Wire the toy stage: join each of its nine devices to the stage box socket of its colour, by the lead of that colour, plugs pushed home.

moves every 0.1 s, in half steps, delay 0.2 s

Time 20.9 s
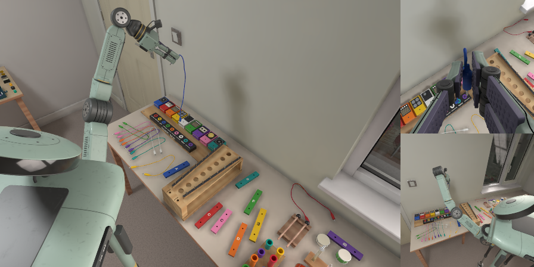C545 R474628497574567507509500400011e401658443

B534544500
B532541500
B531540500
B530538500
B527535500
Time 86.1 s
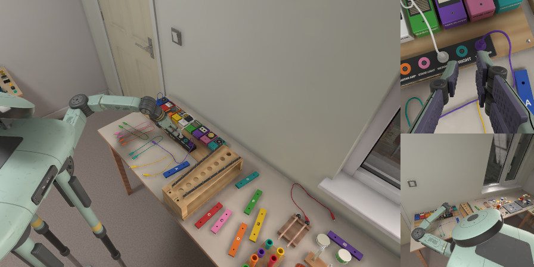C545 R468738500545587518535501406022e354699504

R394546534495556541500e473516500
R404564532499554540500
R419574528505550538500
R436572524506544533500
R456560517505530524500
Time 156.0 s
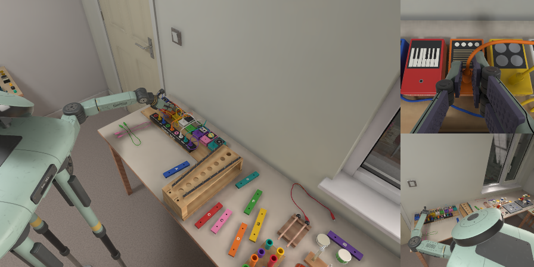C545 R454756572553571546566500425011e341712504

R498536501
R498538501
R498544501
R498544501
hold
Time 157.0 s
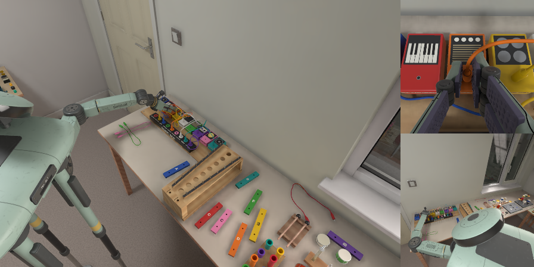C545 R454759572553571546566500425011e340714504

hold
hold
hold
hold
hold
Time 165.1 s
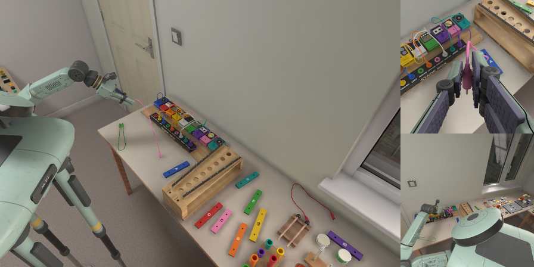C545 R423684488574567503505500400011e296681479

R571606558500478500500
R575598564500478500500
R581590568502480499500e573500546
R586582571503482500500e586526559
R590578574501484502500e595530557
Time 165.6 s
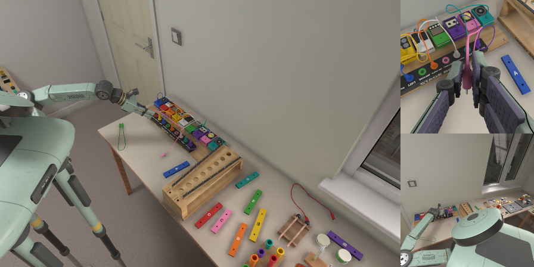C545 R441710502572567515521499402011e305678485

R590576574500486500500
R587580570502490499500
R580592563502492499500
R567602555
R543600536
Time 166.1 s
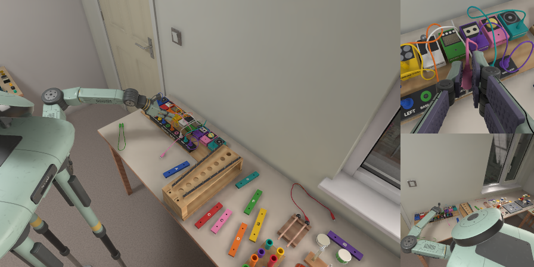C545 R464731519570567523532499405011e328686498

R522596521
R509580509
R502558503
R501530502
hold
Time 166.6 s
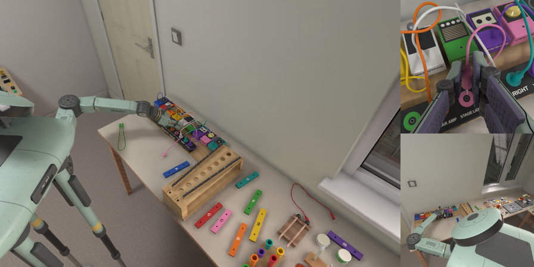C545 R472753526570567524533499406011e340699503

hold
hold
hold
R496510498
R493520497
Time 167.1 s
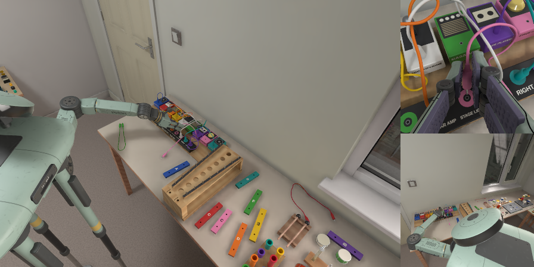C545 R472756526570567524533500406011e340702503

R494524499
R497520500
R497510500
R493506497501500502500
R488504497
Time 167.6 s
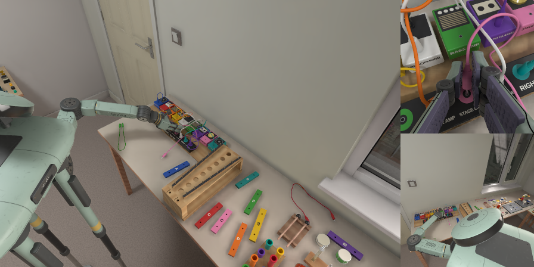C545 R472759525570567524533500406011e339704503

R481502494499500506500
R477502492497500510500e490474497
R475504493495500513500
R479508495495500513500
R486512498495498513500
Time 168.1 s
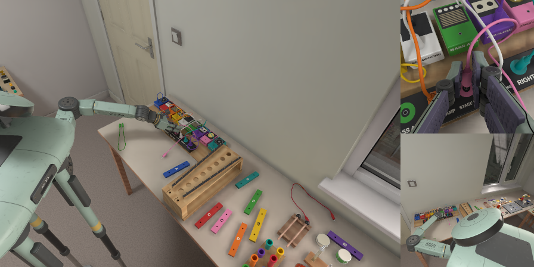C545 R469758524569568524533500405011e338703503

R492514499
R494520499498500504500
R496528501
R497532502
R497538502
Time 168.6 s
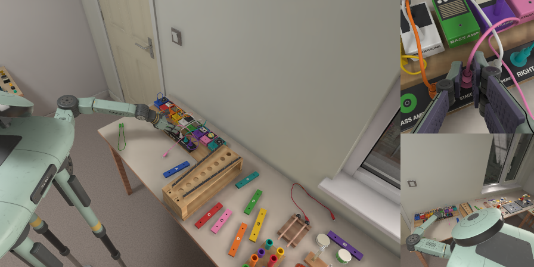C545 R467759524567571523533500405011e338700503

R498544501
R498536501
R498536501497498507500
hold
hold
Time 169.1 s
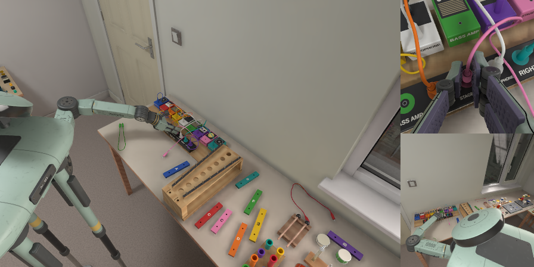C545 R467760524568570523533500405011e337702503

R498524501
R498514501
R500508500
R499504498499500506511
R499502498500500503500
hold
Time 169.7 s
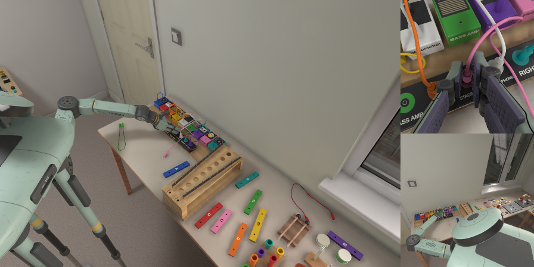C545 R467760524566571523533500406011e338701503

hold
hold
hold
hold
hold
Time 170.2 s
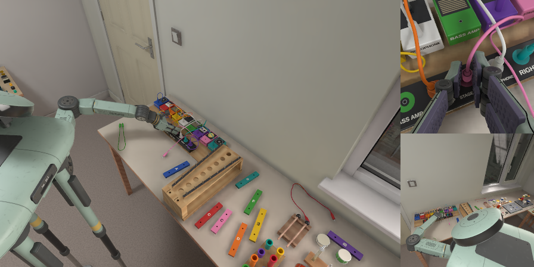C545 R467761524566572523533500406016e338701503

hold
hold
R492484496
R483464493500500503500
R474440484497494507500
R471428474493486515500e497424485
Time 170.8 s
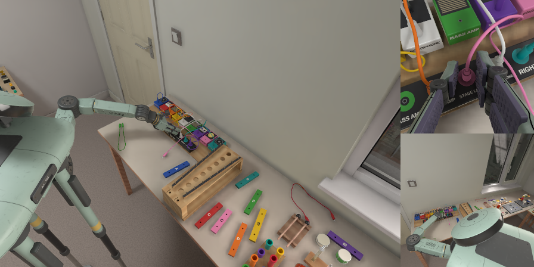C545 R467760523565572523533500406022e337700503

R473418458487476527500
R474416440481468538500e553406482
R477440420476464542500e568456495
R477482413475464540500e571496506
R476532409471464538500e576508507
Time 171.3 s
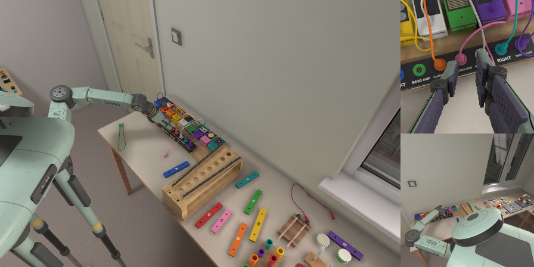C545 R459741515548584525548499412022e340681499

R479566412468462538500
R482582424468464535500
R485578442469468529500
R488562459477478519500
R492546471487486512500
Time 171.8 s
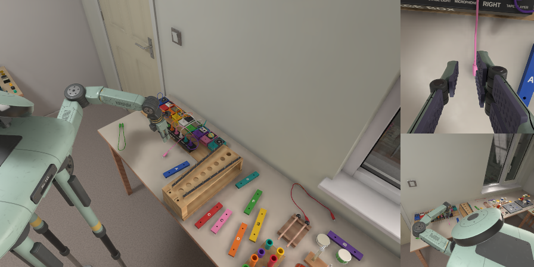C545 R454749493511599511573500432022e358682500

R496526483
R499508496498498501500
hold
R500500500
R503504500
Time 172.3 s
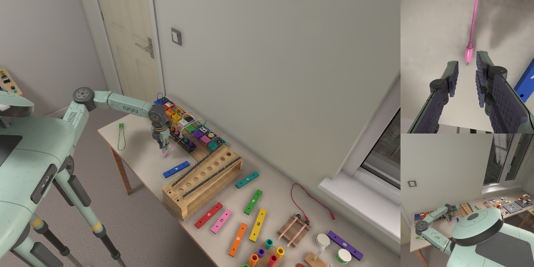C545 R452759486500600500581500441022e363687501

R510516507500506500500
R517532517500514500500
R516544516500514500500
R509548509500512500500
R502542503
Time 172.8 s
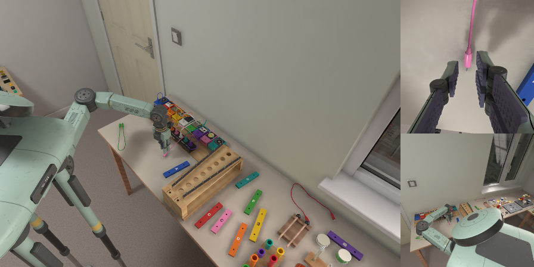C545 R454762488500600500578500438022e365689501

R501530502
R502516499
hold
hold
R498498501500500500485
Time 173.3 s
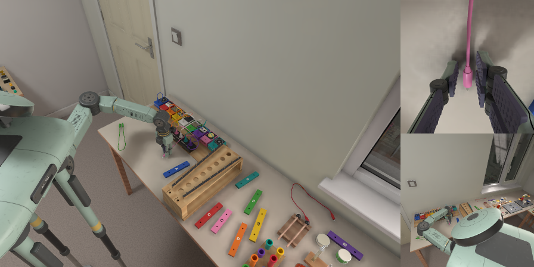C545 R455771489500600500575500434022e367694502

hold
R500500500
hold
hold
hold
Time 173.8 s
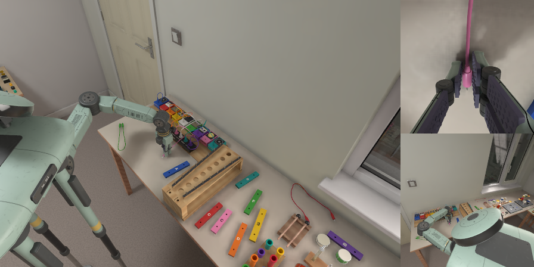C545 R455771489500600500575500434012e367694502

hold
hold
R503478500502500499500
R506454501504502495500
R516426506510502490500
R528408512517502486500
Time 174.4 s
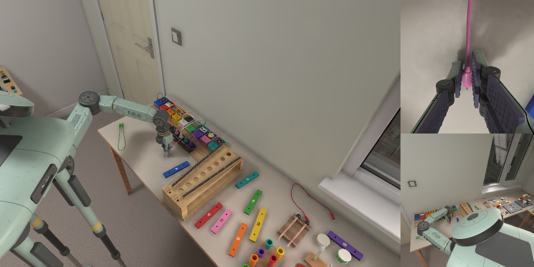C545 R455769489500600501575500433011e367694502

R551398520522504479500
R571400530525506477500
R591416541527506476500
R605432550527506473500
R611452556528506470500
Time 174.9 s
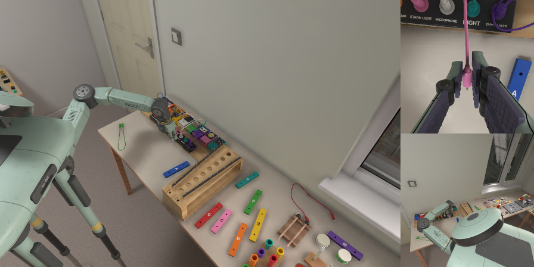C545 R467745494517597517572500431011e367681499

R611468558526506471500
R615482558529504472500
R613496552529504472500
R603522534526506471500
R588546520523506474500
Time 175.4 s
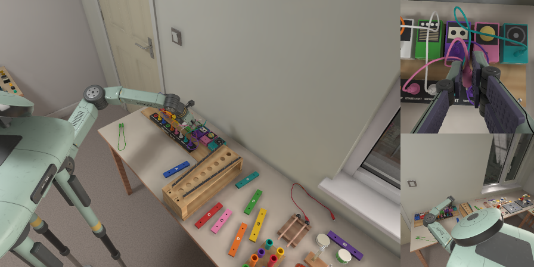C545 R497735509539584538569500428011e381680495

R562570507519504479500
R539580499513504483500
R519576496
R506558498
R500530500502500499500
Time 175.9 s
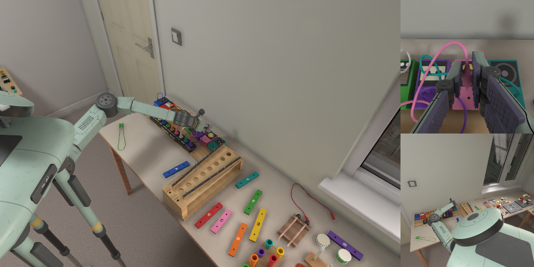C545 R514749512555568549566500425011e392690493

hold
hold
R500502500
hold
hold
